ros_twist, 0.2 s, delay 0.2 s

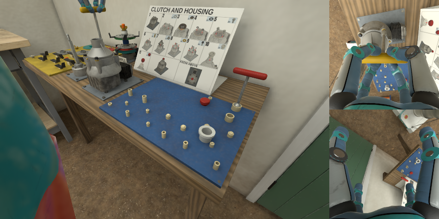R 383 -249 1301, 0 0 -100, 0 100 0, 126, tips 0 -73 123, 72 0 123, 0 72 123, -72 0 123. L 360 652 1064, 0 1 -100, 72 70 0, 19, tips 0 15 122, 16 0 122, 0 -17 122, -16 0 122. Base. Head 47 37. Camera 135 64 1089, 54 58 -61, 73 -68 0

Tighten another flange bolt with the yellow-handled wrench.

right_twist: {linear: {x: 0.000, y: 0.000, z: 0.000}, angular: {x: 0.00, y: 0.00, z: 0.00}}
right_gripper: {position: 0.126}
right_thumb: {thumb_x: 0.000, thumb_y: 0.000, thumb_z: 0.000}
right_index: {index_x: 0.000, index_y: 0.000, index_z: 0.000}
right_middle: {middle_x: 0.000, middle_y: 0.000, middle_z: 0.000}
right_ring: {ring_x: 0.000, ring_y: 0.000, ring_z: 0.000}
left_twist: {linear: {x: -0.001, y: -0.004, z: 0.001}, angular: {x: -0.03, y: -0.04, z: 2.16}}
left_gripper: {position: 0.004}
left_thumb: {thumb_x: 0.000, thumb_y: 0.000, thumb_z: 0.000}
left_index: {index_x: 0.000, index_y: 0.000, index_z: 0.000}
left_middle: {middle_x: 0.000, middle_y: 0.000, middle_z: 0.000}
left_ring: {ring_x: 0.000, ring_y: 0.000, ring_z: 0.000}
cmd_vel: {linear: {x: 0.000, y: 0.000}, angular: {z: 0.00}}
head: {pan: 0.00, tilt: 0.00}
